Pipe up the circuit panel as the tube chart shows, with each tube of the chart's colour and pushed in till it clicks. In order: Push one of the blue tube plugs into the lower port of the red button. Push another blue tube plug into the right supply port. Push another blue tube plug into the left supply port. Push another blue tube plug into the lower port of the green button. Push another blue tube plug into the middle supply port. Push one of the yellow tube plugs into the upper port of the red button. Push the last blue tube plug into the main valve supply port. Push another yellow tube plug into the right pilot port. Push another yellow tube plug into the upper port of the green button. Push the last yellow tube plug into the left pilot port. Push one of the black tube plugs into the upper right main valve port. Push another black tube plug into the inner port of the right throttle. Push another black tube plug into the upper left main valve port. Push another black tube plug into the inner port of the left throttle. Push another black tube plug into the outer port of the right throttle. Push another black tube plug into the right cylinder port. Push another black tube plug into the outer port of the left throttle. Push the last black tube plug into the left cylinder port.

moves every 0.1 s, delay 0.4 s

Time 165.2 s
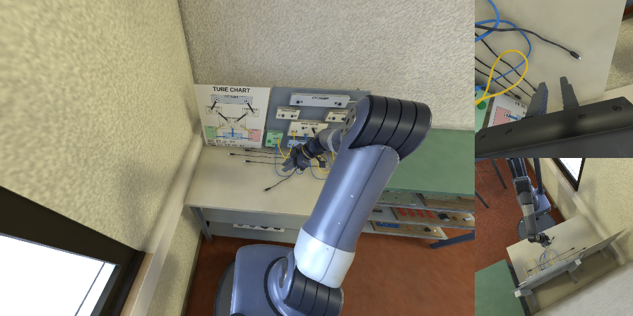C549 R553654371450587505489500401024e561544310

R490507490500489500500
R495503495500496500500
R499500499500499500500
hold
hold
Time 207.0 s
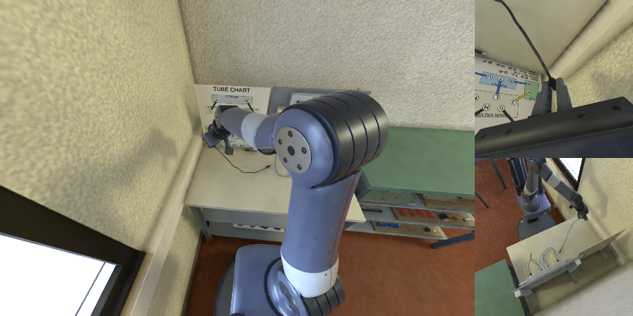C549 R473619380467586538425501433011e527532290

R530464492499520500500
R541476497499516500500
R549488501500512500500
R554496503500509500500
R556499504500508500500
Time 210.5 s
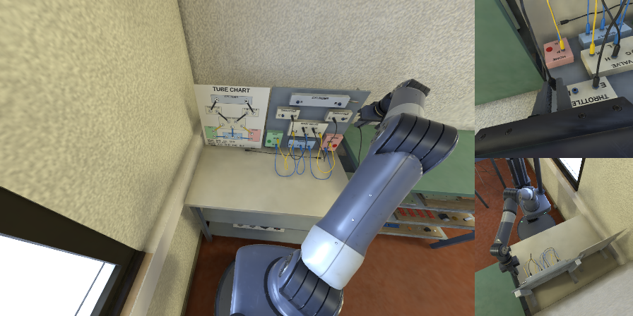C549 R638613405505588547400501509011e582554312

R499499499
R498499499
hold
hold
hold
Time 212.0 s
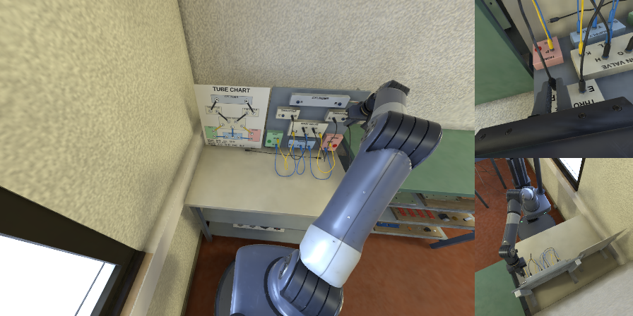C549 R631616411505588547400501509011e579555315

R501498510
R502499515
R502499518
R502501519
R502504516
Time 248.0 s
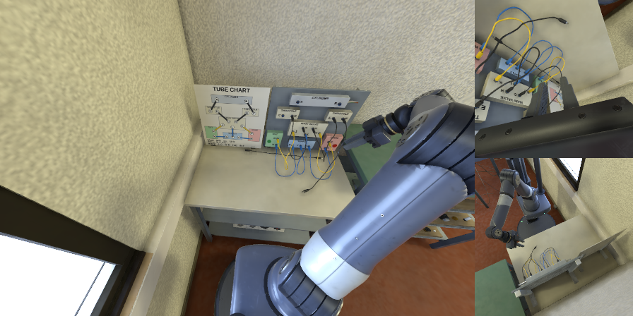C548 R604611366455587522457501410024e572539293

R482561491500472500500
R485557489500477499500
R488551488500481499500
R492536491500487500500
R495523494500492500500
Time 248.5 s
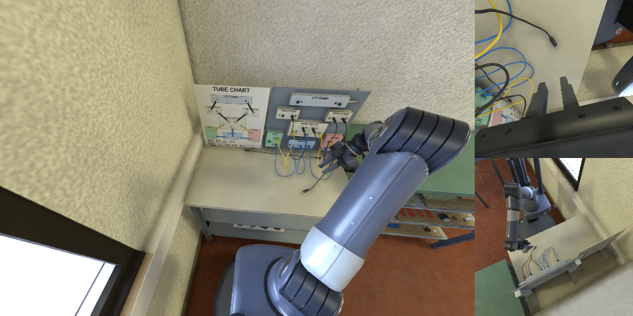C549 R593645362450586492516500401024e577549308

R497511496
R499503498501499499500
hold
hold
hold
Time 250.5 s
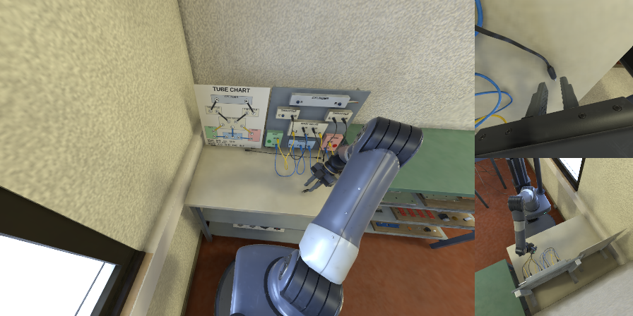C549 R587676358453587483535500406024e582563321

R499502499
hold
hold
R500501499500500500494
R500499500500500500476
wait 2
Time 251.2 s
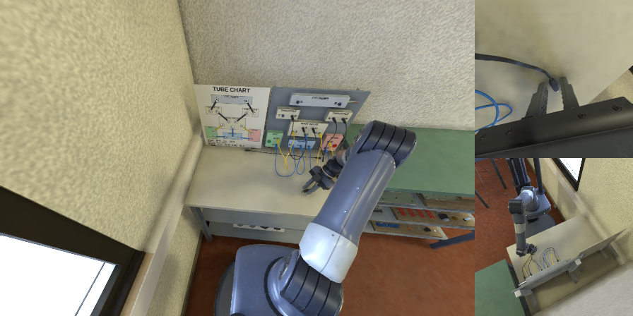C549 R587681358453587483534500406024e583566323

hold
R500498499
R500494499
R500487499500501500500
R502476497501505498500
R506464495502511495500
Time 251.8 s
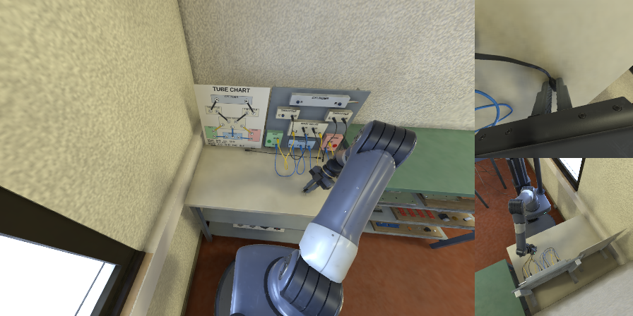C549 R587681358453587483534500406011e583566323

R510454492502520492500
R513448490501527489500
R516445494500531489500
R518444501499532491500
R520443511499533494500
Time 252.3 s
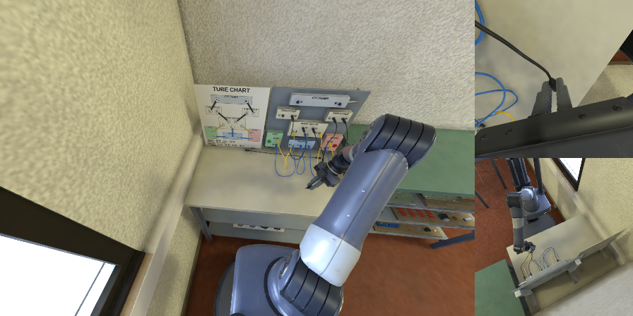C549 R589668357456589490522500403011e581558317

R520443521499533498500
R521444527500533500500
R522444530501533501500
R522447535503531503500
R521450541505529504500
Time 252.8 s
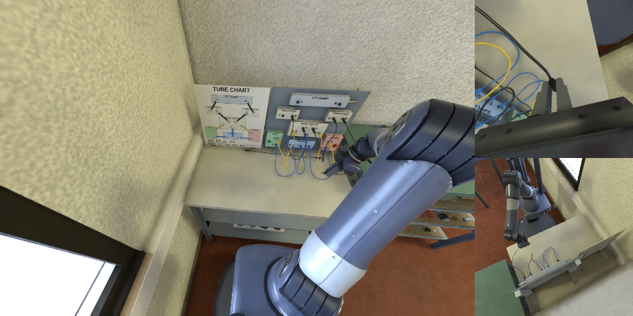C548 R599638358472595511464500407011e570539297

R520454546507527505500
R518458548509525506500
R519463549509526505500
R520469546509527503500
R520480540507528501500
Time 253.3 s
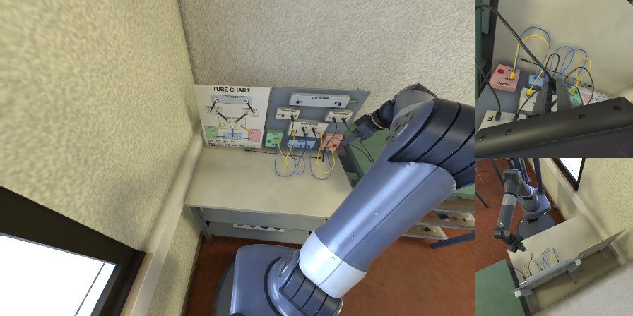C549 R610609377480593530419501442011e569538295

R520490532504529500500
R515498522502523500500
R510501513501516500500
R505501505
R501500501500502499500
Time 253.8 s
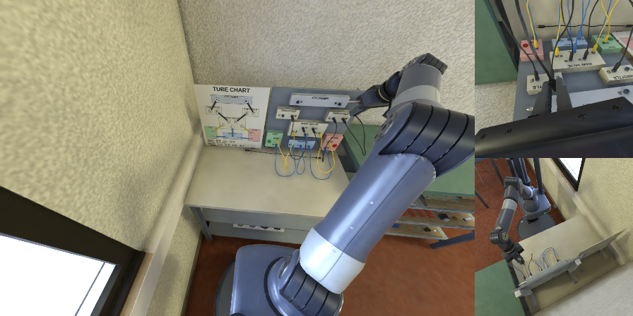C549 R621593400494587549401500489011e573544303

hold
hold
hold
hold
R495502503
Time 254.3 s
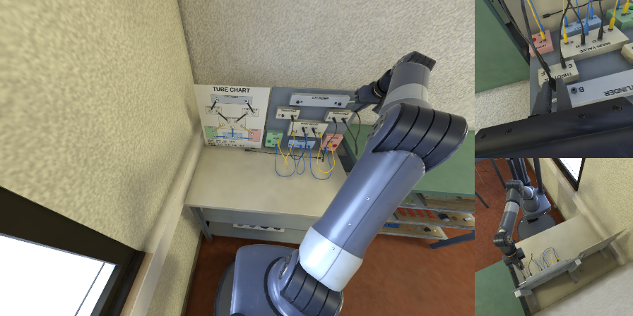C549 R625593406505586550400500509011e573546307

R489505508
R484507512
R483507513
R488505513
R494502512
R499500510
R501499508
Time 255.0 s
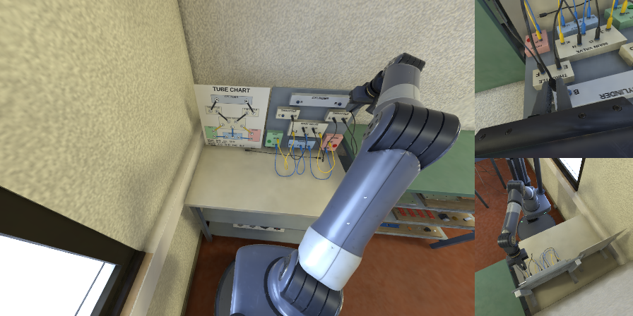C549 R621596409505587550400501509011e572547309

R501500508
R500500508
R501499510
R501499512
R501499512
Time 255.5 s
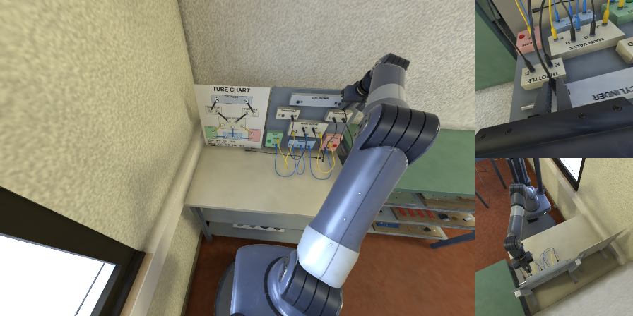C549 R618597415505586550400501509011e572550313

R501500513502501500500
R501499510
hold
hold
R501499503
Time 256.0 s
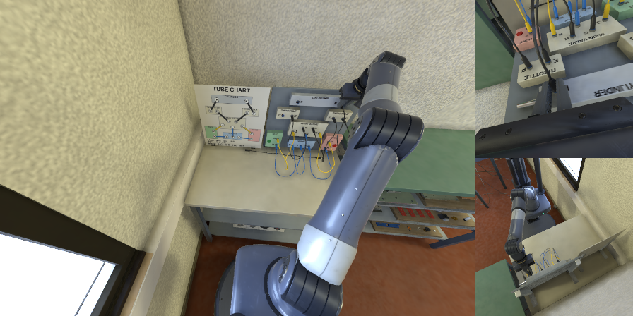C548 R618597420504587548400500508011e573555319

R500499498
R500499497
R500499497
hold
hold
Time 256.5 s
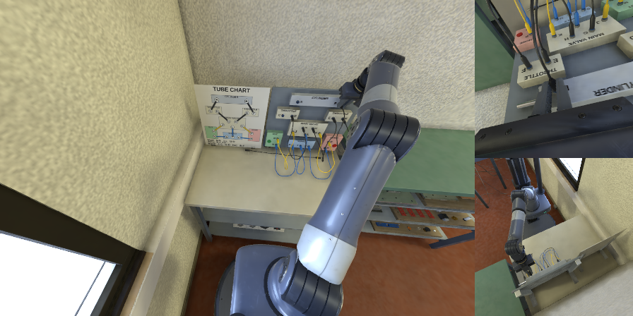C548 R618597420504587548400500509011e574555319

R500499497500500500513
hold
hold
hold
R499497498
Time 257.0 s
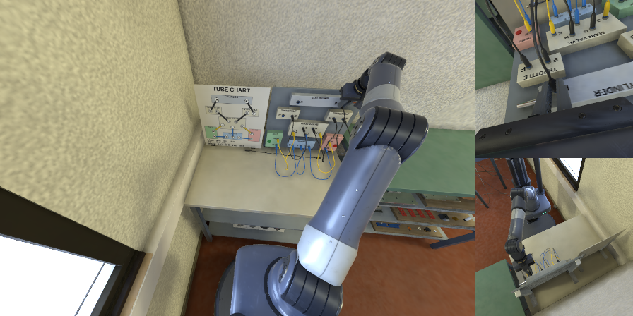C549 R618597419505586550400500509011e573553316

R499492496
R499485489
R498479479
R491478473
R482481472
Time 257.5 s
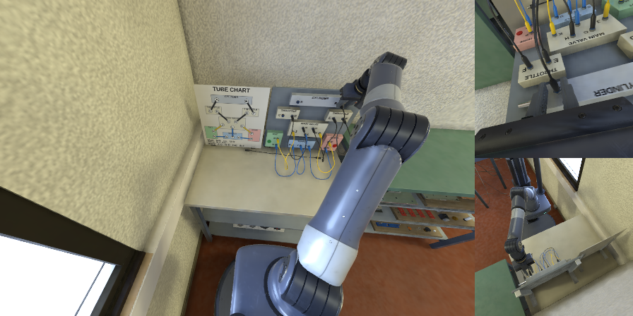C549 R618597418505586550400500509024e573553316

R467489480500500500496
R452496492
R442502502501500500496
R438506507
R437511508501500500497
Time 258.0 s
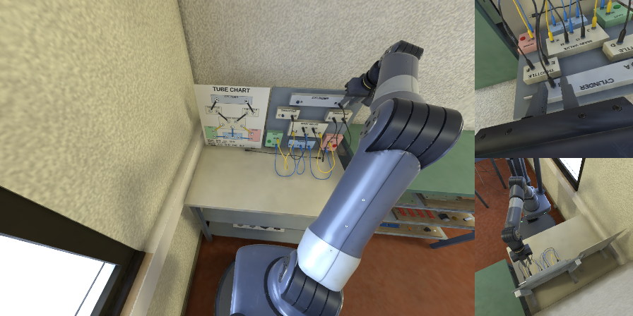C549 R612587407505586551400500509024e567543306

R440515509
R440519509500500500497
R440521509501500500500
R442523508
R443525508501499501500
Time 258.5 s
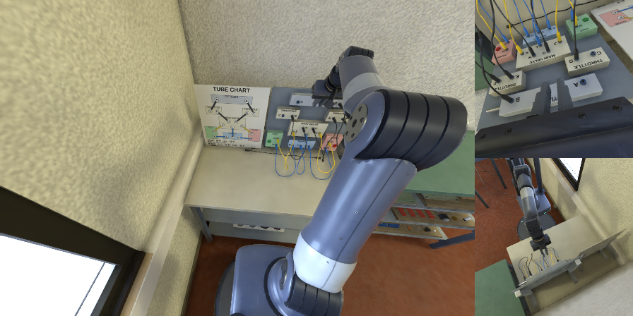C549 R581591410506585552400501510014e554536299

R448532508501499501497
R456539506
R462547505
R466552504
R467555504
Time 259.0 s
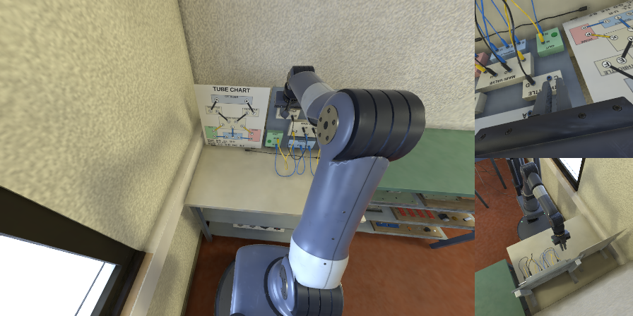C549 R549604415505585553400500509006e543536301

R469554504501500500500
R469555504501500500495
R469555504
R473551506
R478548510
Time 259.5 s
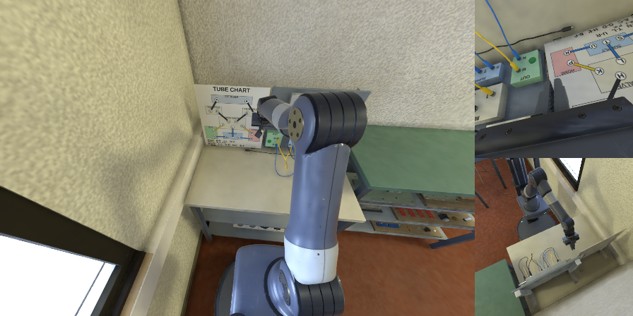C549 R529631418505584553400500509005e536541311

R487543515
R495537520
R500527519
R502517513
R502509507
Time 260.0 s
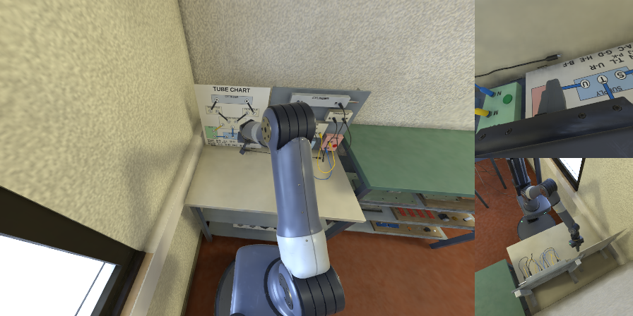C549 R515659423506584554400501509000e527555325

hold
R501499500
hold
hold
hold
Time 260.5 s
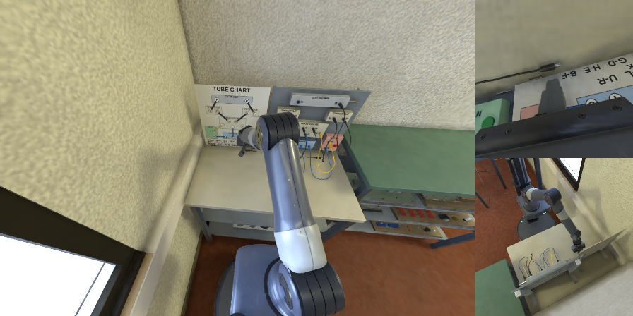C549 R514671430505584554400500509000e525567335

R501499499
hold
R501499498
hold
R501498499
hold
R501500500
R501504504
R502509508
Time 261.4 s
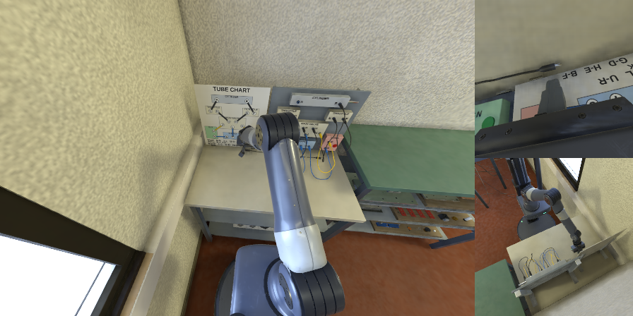C549 R515671430505584554400500509000e525567335

R502512508
R502513506
R501511502
R500509498
R499506492
R499504488
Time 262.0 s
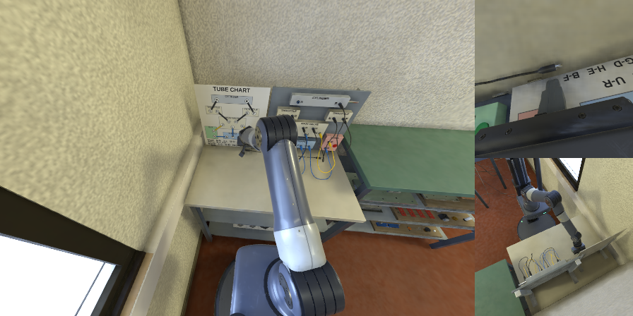C549 R515674433505584554400500509000e525571338

R500502484
R501501481
R501500479
R501499478
R501498478
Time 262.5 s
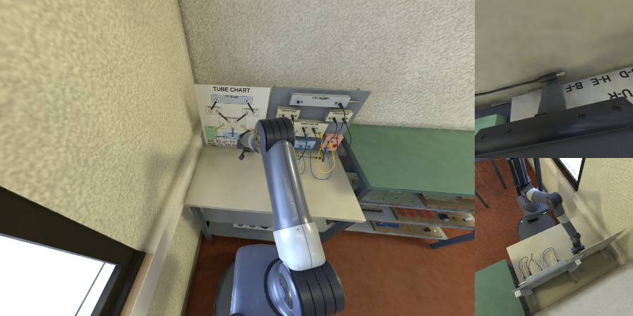C549 R515679432505584554400500509000e524573339

R501500477
R502500477
R504500477
R505499478500500501500
R505499478
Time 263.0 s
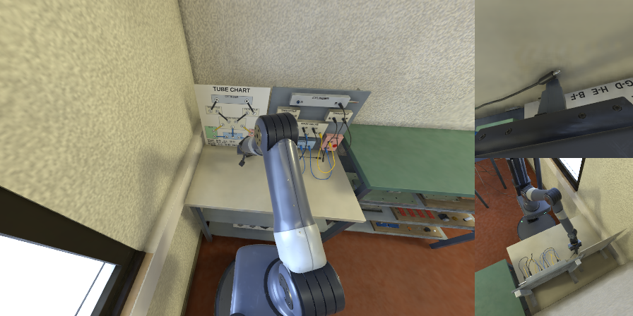C549 R515680421505584554400500509000e524567335

R505500480
R504500484
R502499491
R501500496
hold
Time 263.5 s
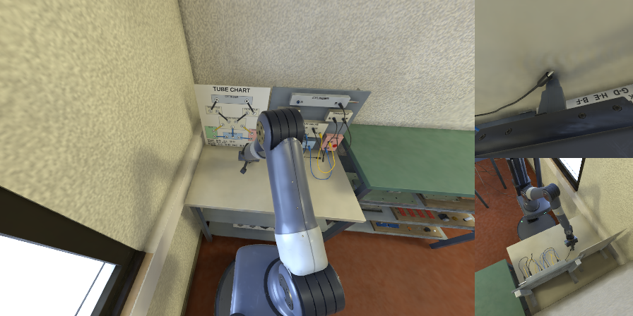C549 R517680409505584554400500509000e525561330

R501500499
R501499499
R501493499
R501486499500499500500
R501481500499497500500
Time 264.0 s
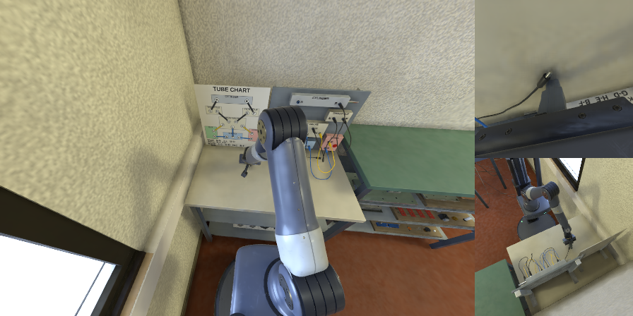C549 R518680405505584555400500509000e525559329

R501479500498494499500
R501479500497493499500
R502479499497492500510
R502479499496489499507
R501479499495485498500
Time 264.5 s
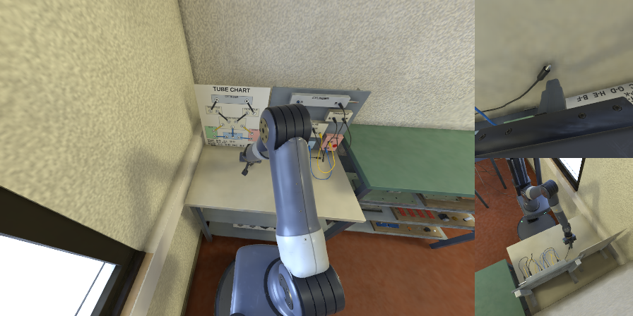C549 R518675405504584554400500507000e526556326

R500479499494484499500
R501478499494483498505
R501475498493476496500
R501473498492469495504
R501483498494465495500
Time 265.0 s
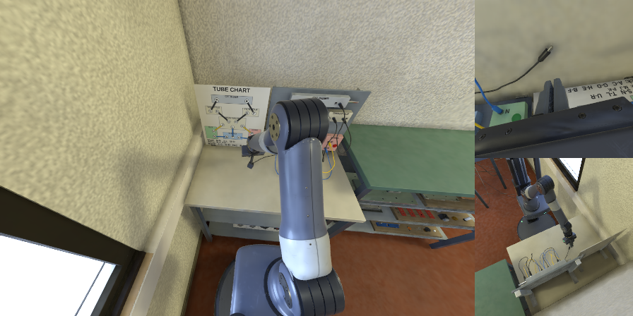C549 R518664405496588547401502488004e530550321

R502495498497464496504
R502504497499463497500
R503508497501463498504
R502510497502464499500
R503512497502463501503
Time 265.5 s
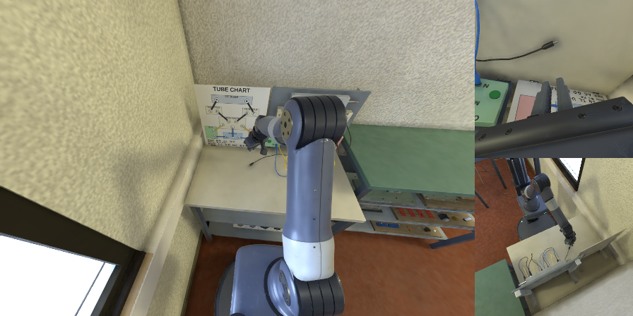C549 R518652405483594531418504443012e535547319

R502514497503464505500
R503517497503465508504
R503519497502465510500
R503518497501468510500
R502513497500476508500
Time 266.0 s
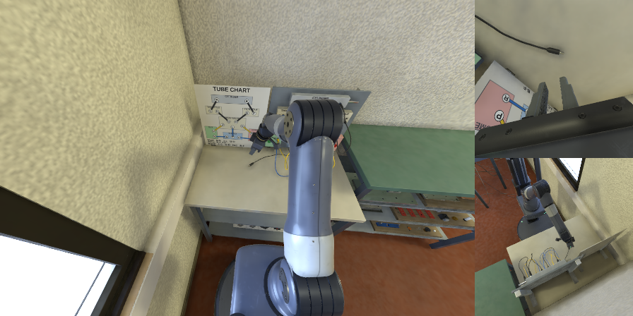C549 R519657403470594515473507404023e539553325

R501508498500484506500
R500503499500492503500
hold
hold
R500507498501497498500
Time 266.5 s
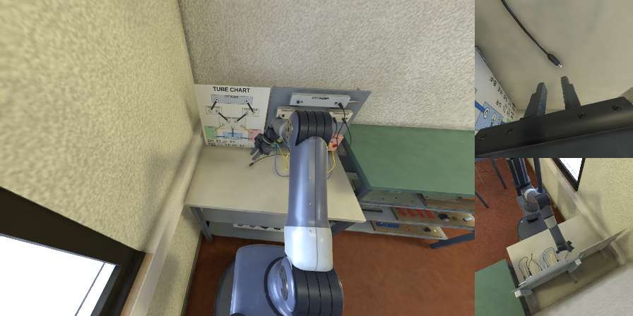C549 R520666402452587494529509405027e545566336

R499515498502494496500
R498522498502493495500
R498523498502493495500
R499521498502495497500
R500516499
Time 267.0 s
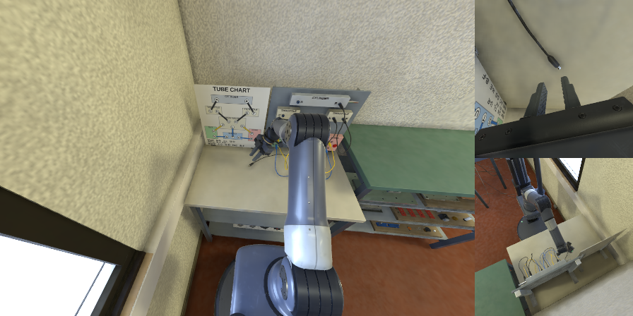C549 R520668402451587490538510408027e545569338

R501510499
R500505499
R500502499
hold
hold
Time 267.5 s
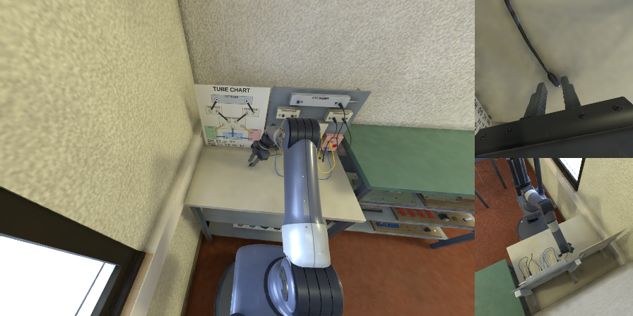C549 R520679401458590488547510412027e543575341

R500500499500500500489
R500499499500500500473
hold
hold
hold
R501498499
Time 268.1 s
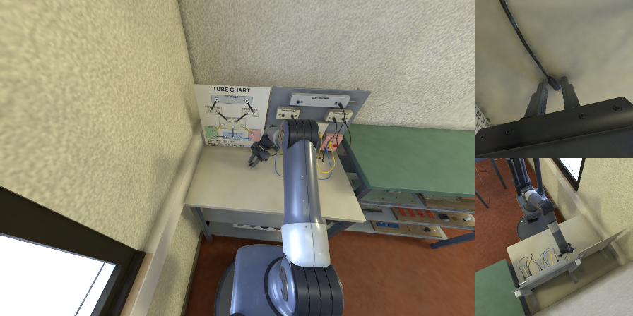C549 R520680401458590488547510412021e543576342

R501494499499500500500
R500488499498501499500
R495479498497503499500
R488472495497506499500
R477468491497512500500
R467466488497517501500
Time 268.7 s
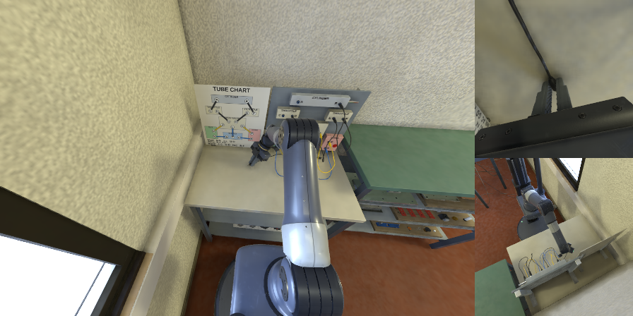C549 R520680401458590487547510412011e543575342

R461466487498520501500
R459465486498521502500
R458465485498522503500
R459465486498522502500
R459465486499521502500
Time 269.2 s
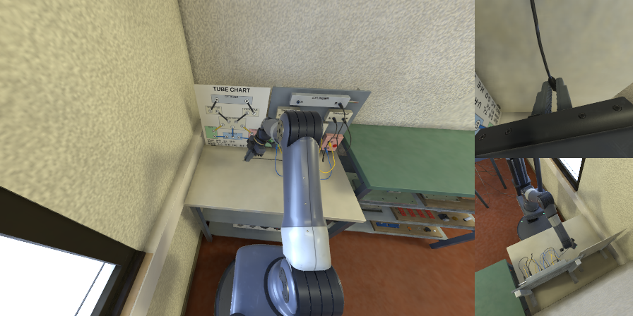C549 R510665398457590490531504405011e538564335

R460465486499522503500
R464464486499524503500
R471463487500525502500
R486462489500527502500
R502461492500530501500
